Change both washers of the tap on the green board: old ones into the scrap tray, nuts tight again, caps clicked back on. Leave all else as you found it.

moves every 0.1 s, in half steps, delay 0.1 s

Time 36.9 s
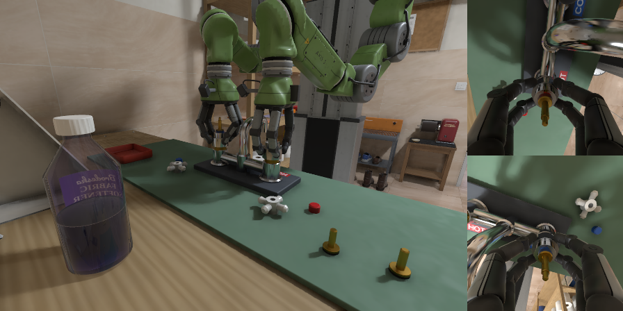C518 R489533395500600500403500525026t520480646i518522646m482520647r482480646e519477466 L520533369500600500548500588025t519520645i518479646m482479646r482520646e579499410

R500500502500574500500t500498499i500502499m500502499r500498499 L502498502500574500500t500502500i500498500m500499500r500502500
R500498502500608500500t499494500i500506500m500507500r500493500 L502500502500608500500t499507500i500495500m500494500r500506500
R500498502498616500500t499493501i500507501m500507500r500492501 L500500502500618500500t499508501i500493500m500493500r500507500
R500498502498618500500i500504501r500494501 L500498502500618500500t499506501r500505500
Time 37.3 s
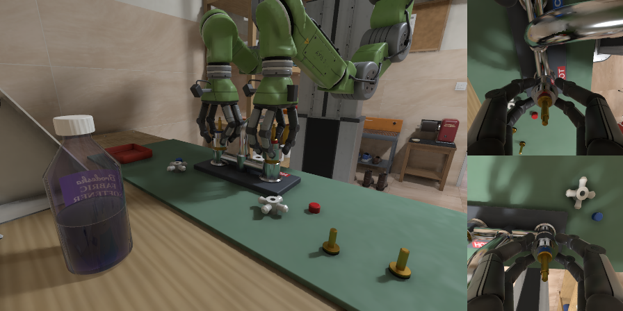C518 R489533395500600500433500574035t519475646i518525646m482524646r482476646e519481466 L520534369500600500588500547034t519525646i518475646m482476646r482524646e579496411

R502500502500618500500t499498500r500498500 L502498502500616500500t500502500i500498500m500498500
R502500502502618500500 L502500502500616500500t500499500
R502498502500618500500t500501500 L502498502500618500500t500499500
R502498502500618500500 L502498502500618500500
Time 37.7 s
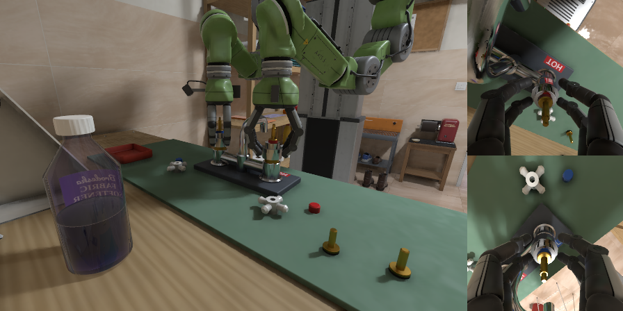C518 R489533395500600500516500599041t518471646i518528647m482528646r482472646e519485465 L520534369500600500592500460040t519528646i518472646m482472646r482528646e580493411

R502498502500618500500 L502498502498618500500
R500498502500618500500 L500498502498618500500
R500500502500618500500 L500498502500618500500
R500500500500618500500 L502498502500618500500
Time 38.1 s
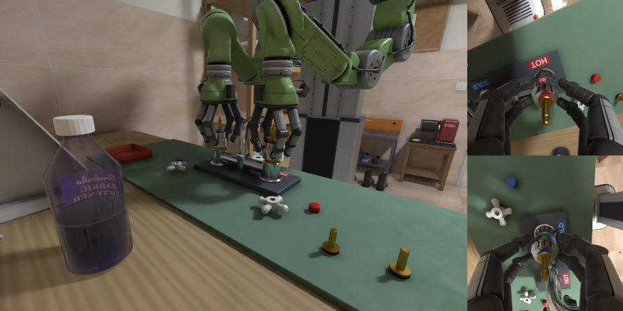C518 R489533395500600500588500548040t519472646i518528647m482528646r482472646e519490464 L520533369500600500525500403040t518528646i518472646m482472646r482528646e581489412

R502500500500616500500 L502500502500616500500
R502498502500618500500 L500498502500618500500
R500498502500618500500 L502498502500618500500
R500498502500618500500 L502498502500618500500
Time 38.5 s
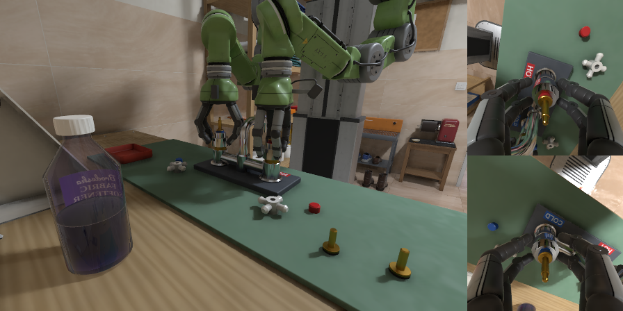C518 R489533395500600500596500472040t519472646i518528647m482528646r482472646e518493463 L520533369500600500449500414040t518528646i518472646m482472646r482528646e582486412

R500498502500616500500 L502500502500616500500
R502500502500616500500 L502500502500618502500
R502500502500618500500 L500498502500618502500
R502498502500618500500 L502498502498618500500
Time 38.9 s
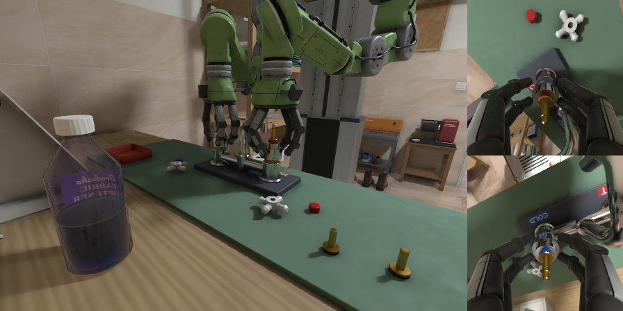C518 R489534395499600500527500404040t519472646i518528647m482528646r482472646e518498462 L520533369500600500400500497040t518528646i518472646m482472646r482528646e583481413

R500498502500616500500 L502498502498618500500
R500498502500616500500t500504500i500495500m500495500r500504500 L500498502500616500500t500496500i500505500m500504500r500496500
R500498502498618500500m500491500 L500498502500616500500i500509500e498498498
R502498502498592500500t500504500i500495500m500496500 L502498502500590500500t500496500i500504500m500504500
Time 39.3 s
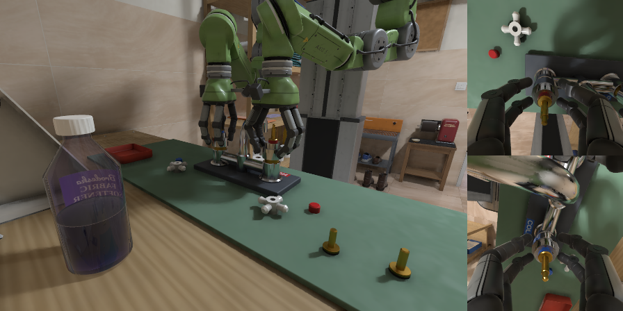C518 R489533395500600500442500419036t519474646i518526647m482526646r482474646e517499461 L520533369500600500435500576036t518526646i518474646m482474646r482526646e583478413

R502498502500544500500t500504500i500495500m500496500r500504500 L502498502500544500500t500496500i500504500m500504500r500496500
Rt500504500i500495500m500497500 Lt500496500i500499500m500504500
Rt500504501i500499500r500504501 Lt500496500m500504500r500496500
Rt500501500i500498499m500499500r500501500 Lt500497499i500505499m500504499r500496499
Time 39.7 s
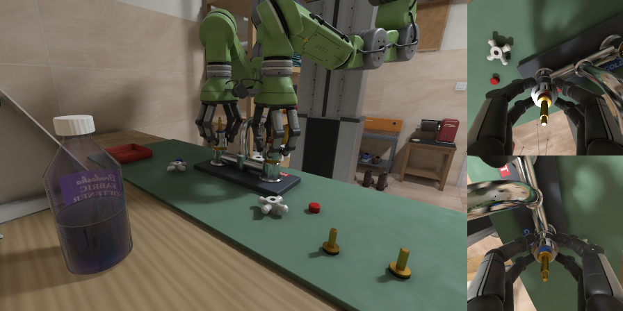C518 R489533395500600500420500440029t519478646i518522647m482521646r482477646e517499461 L520533369500600500462500592028t518522646i518477646m482478646r482522646e583478413

R500500504500472500500t500511495i500482493m500484494r500516494 L502500502500472500500t500491496i500516495m500514495r500487495
R500500502500424500500t500520491i500469486m500472487r500528487 L502500502500426500500t500487495i500521493m500520493r500482493
R500498502500392500500t500515494i500476491m500478491r500520492 L502498502500394500500t500485494i500522491m500521491r500480492
R502496502500384500500t499516493i500475489m500478490r500521491 L502498502500382500500t500483493i500524490m500523490r500477491
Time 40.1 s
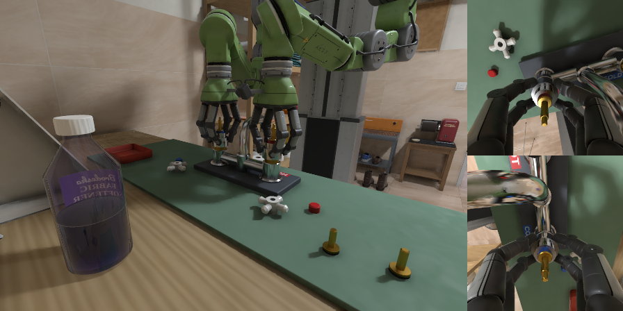C518 R489534395500600500447500415022t519481645i518519645m482517645r482482645e518497462 L520534369500600500431500572023t519519646i518480646m482481645r482519645e583481413

R502498504500382500500t499518493i500473488m500476489r500524490 L500498502500380500500t499481492i500526488m500525489r500474489
R502496504500382500500t499519491i500470486m500473487r500526488 L500498502500382500500t499479491i500529487m500527487r500472487
R502496504500382500500t499519492 L502498502500382500500t499478490i500531484m500530485r500470485
R502498504500382500500t499517492i500472487m500474488r500524489 L502498502500382500500t499479490i500530485m500529486r500472486
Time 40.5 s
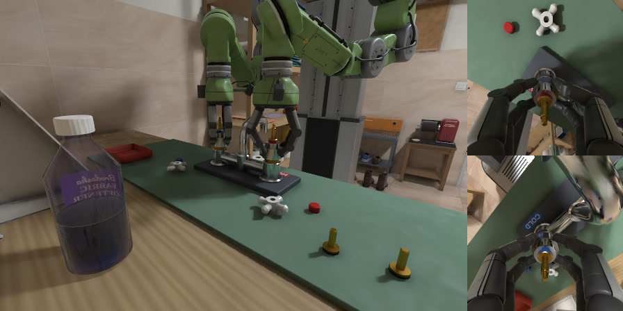C518 R489534395500600500523500403022t520482645i518519646m482518645r482482645e518495463 L520534369500600500400500502021t519518645i518481645m482482645r482518645e582484413

R502498504500382500500t498517493i500473488m500475489r500523490 L502498502500382500500t499481491i500529486m500527487r500473487
R502496504500382500500 L502498502500382500500t499482492i500527487m500526488r500474488
R500498504500382500500t498516493m500476489r500522490 L502498502500382500500
R500498504500382500500 L502498502500382498500i500526488m500525488r500475488
